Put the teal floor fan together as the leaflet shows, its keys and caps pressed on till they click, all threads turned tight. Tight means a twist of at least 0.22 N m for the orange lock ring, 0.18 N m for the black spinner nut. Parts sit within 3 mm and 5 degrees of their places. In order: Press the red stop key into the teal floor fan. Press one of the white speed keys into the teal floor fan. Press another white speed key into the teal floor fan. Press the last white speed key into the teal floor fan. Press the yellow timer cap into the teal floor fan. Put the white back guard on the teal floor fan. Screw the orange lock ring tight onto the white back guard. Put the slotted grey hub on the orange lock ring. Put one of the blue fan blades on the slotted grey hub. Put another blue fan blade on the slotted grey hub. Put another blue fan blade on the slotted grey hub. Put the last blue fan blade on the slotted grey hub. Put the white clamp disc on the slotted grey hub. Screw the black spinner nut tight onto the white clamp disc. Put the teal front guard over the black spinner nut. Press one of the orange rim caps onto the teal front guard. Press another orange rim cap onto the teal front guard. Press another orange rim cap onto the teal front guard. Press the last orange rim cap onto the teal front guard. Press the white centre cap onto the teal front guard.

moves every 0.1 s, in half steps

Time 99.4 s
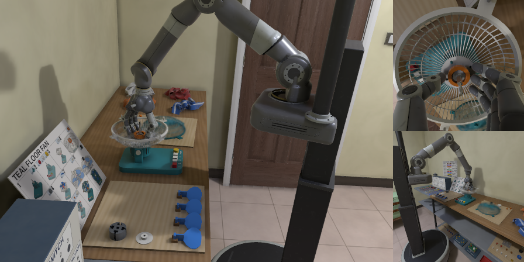C525 R448662589494600500409494541057t500459676i530538678m500539678r470538678e514519568

R500500504500390500500
R498500505500392500500
R499500503500392500500
R498500501499390498500
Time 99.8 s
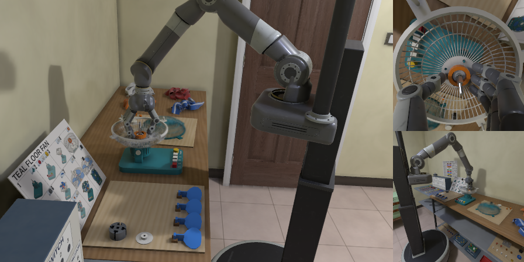C525 R448662590496600496409494458057t500459676i530538678m500539678r470538678e517520580

R496500502499390498500
R496500502500390500500
R498500501500390500500
R499500498500392500500
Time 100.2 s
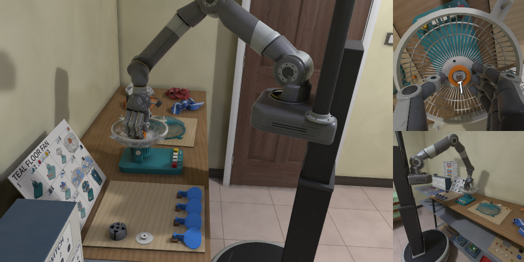C525 R447662590501600495473495404057t500459676i530538678m500539678r470538678e518525589

R496500500500392500500
R497502499500390500500
R497500497500390500500
R498500496500390500500
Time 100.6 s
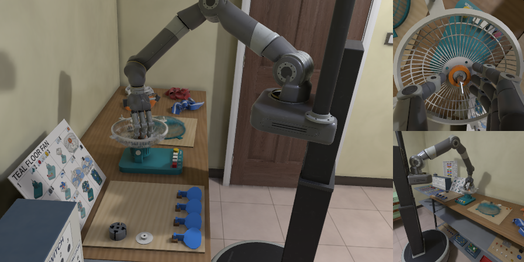C525 R447662590504600497555495416057t500459676i530538678m500539678r470538678e519529595

R498500496500394500500
R498504496500414500500
R501508497500438500500
R502506499500468500500
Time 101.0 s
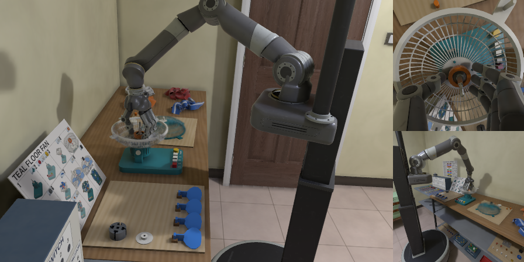C525 R446663589506600500595495468057t500459676i530538678m500539678r470538678e519531597

hold
hold
R500500500500500500500t500504500i500496500m500495500r500496500
Rt500512500i500488500m500487500r500488500
